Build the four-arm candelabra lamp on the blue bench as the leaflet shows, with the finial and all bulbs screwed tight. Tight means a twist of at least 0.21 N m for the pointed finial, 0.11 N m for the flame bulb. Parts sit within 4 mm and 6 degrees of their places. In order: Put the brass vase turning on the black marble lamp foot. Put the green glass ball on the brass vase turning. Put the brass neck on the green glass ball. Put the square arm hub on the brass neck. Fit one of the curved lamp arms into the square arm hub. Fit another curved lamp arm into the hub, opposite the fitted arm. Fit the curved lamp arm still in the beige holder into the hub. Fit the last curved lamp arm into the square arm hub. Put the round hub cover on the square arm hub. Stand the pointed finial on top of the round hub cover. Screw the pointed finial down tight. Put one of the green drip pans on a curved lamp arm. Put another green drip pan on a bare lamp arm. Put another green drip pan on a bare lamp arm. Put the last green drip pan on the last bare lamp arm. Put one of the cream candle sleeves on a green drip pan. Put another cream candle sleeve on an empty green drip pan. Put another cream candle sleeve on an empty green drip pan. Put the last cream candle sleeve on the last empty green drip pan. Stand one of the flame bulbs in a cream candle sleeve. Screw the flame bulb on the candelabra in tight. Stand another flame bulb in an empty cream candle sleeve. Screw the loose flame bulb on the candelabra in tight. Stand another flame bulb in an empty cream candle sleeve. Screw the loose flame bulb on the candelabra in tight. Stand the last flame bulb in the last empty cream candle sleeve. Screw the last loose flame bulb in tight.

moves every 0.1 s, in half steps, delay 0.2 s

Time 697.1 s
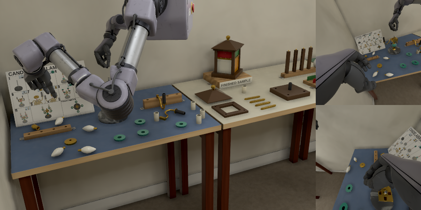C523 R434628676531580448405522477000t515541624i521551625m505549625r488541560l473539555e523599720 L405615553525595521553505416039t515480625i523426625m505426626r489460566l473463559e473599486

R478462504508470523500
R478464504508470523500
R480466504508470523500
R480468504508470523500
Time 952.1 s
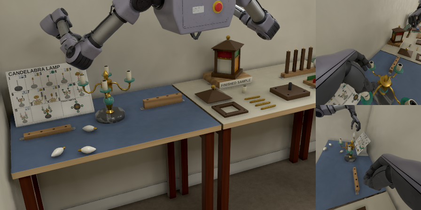C523 R550615742489594469402495519000t515541624i521552625m505549625r488541560l473539555e636599704 L410617688548588493486500401044t515483625i523424625m505424625r489460566l473462559e427599605

B503449549
B502458542
B501467533
B501475524
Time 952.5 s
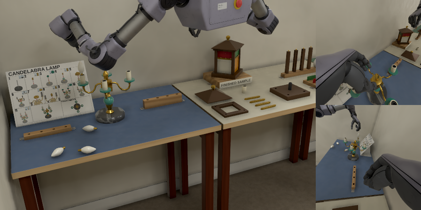C523 R550615755494594467400495503000t515541624i521552625m505549625r488541560l473539555e642599729 L421617680548588501502500400044t515483625i523424625m505424625r489460566l473462559e449599601

B500485514
hold
hold
hold
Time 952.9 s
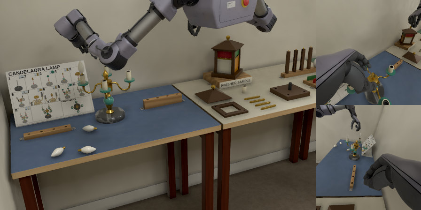C523 R551615758495594467400495499000t515541624i521552625m505549625r488541560l473539555e643599737 L423617678548587503505500400044t515483625i523424625m505424625r489460566l473462559e457599600

hold
hold
hold
L479502514499500514500
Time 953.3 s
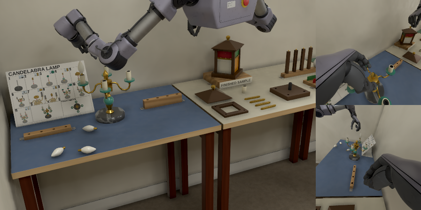C523 R550615758495594467400495500000t515541624i521552625m505549625r488541560l473539555e643599737 L423617678548587502505500400044t515483625i523424625m505424625r489460566l473462559e457599600

L456502525498500528500
L446500532499498534500
L444502532499498536500
L446504532499498536500
